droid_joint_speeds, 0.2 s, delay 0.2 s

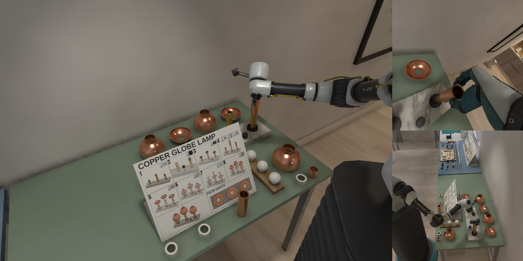R joints 1 55 88 17 -96 100, 338 -650 204, 2 -2 -100, -23 -97 2, 31, tips 15 23 124, 24 68 126, 6 68 125, -10 42 56, -22 42 51. Torso joints 457. Base. Camera 377 382 857, 19 -75 -64, -98 -21 -5

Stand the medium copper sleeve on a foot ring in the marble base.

[0.14, -0.36, -0.44, -0.37, 0.34, -0.11, 0.83, 0.000, 0.000, 0.000, 0.000, 0.000, 0.000, 0.000, 0.000, 0.000, 0.000, 0.000, 0.000, 0.000, 0.000, 0.000, 0.000, 0.000, 0.000, 0.00]
